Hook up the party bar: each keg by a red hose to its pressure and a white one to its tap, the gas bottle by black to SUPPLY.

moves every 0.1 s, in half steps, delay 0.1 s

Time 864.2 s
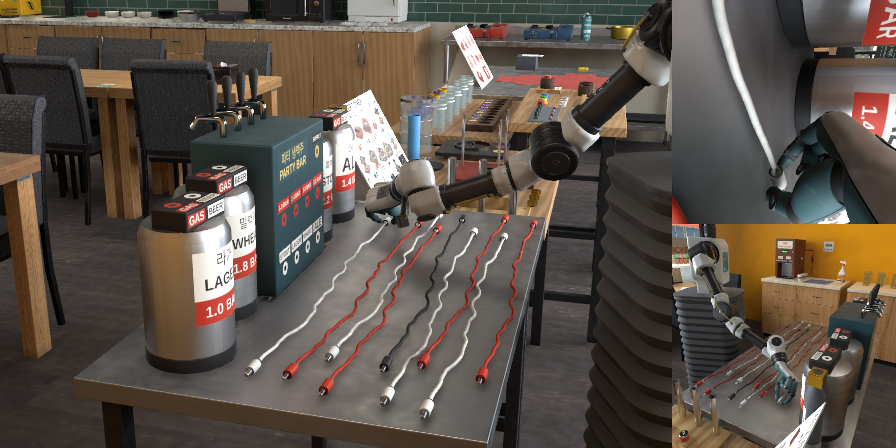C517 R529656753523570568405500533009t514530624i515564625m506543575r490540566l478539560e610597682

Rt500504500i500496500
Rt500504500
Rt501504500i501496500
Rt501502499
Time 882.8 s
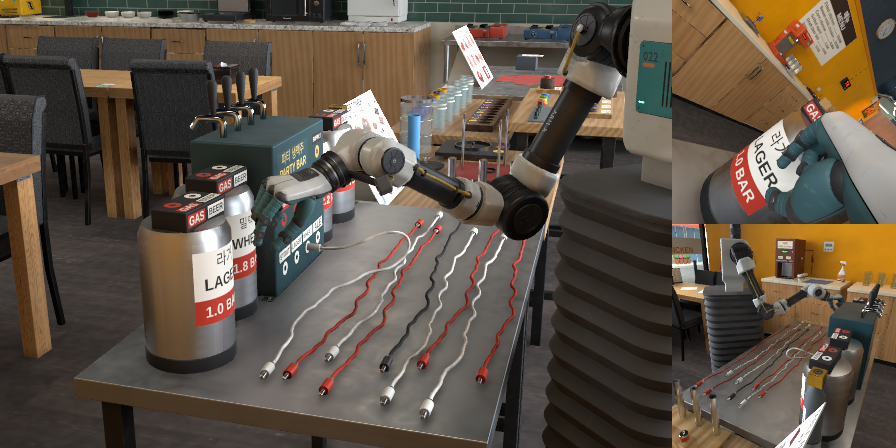C517 R469611578452587487433454441012t515528624i515566626m507544574r490540566l479539559e578609620

hold
hold
R506508498494506494500
R507522496485514488500
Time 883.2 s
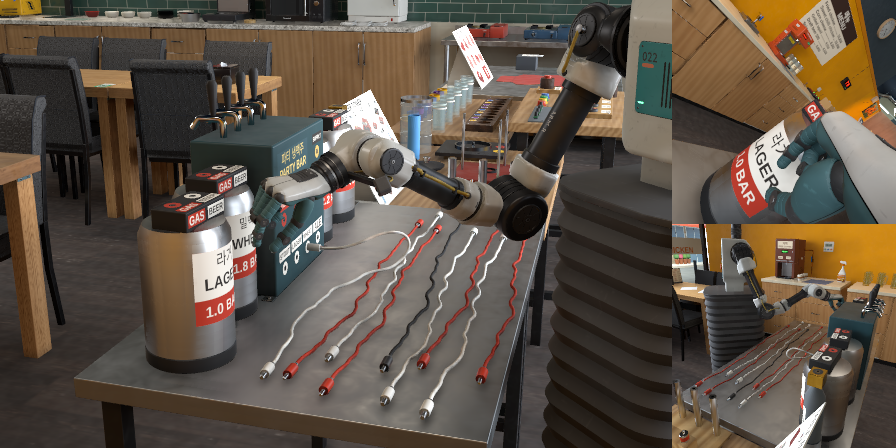C517 R469611578452587487433454442012t515528624i515566626m507544574r490540566l479539559e578610620

R508540494475522481500
R508552494467528476500
R508560494464532471500
R508562494462534472500
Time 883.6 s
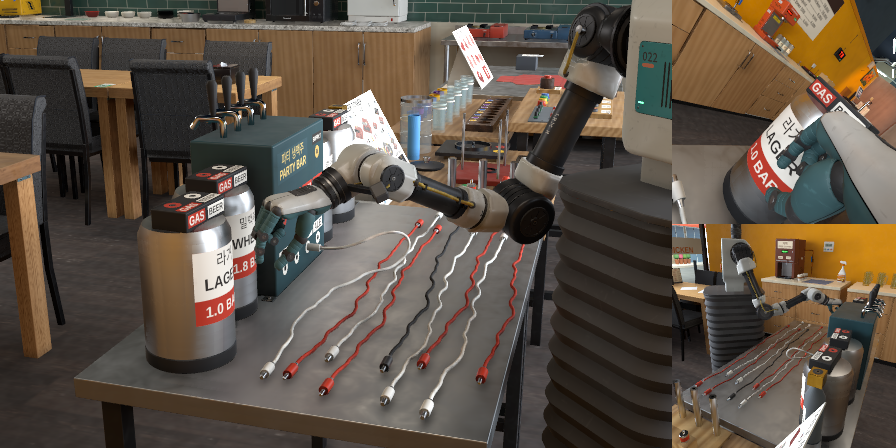C517 R470621577463590476417456464012t515528624i515566626m507544574r490540566l479539559e582611618

R506562494464534471500
R501562494464536471500
R494556492464536471500
R489554491464536471500
